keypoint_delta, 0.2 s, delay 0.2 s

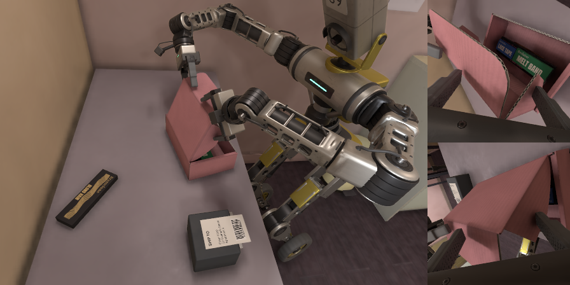R -23 468 746, 24 71 -67, -20 71 68, 108. L 48 469 591, -36 71 61, 39 71 -59, 109. Base. Camera 676, 8 69 72, 99 -12 0

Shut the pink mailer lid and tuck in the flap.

R524527510535506521489494488 L521527507485493502546506516 B500500500
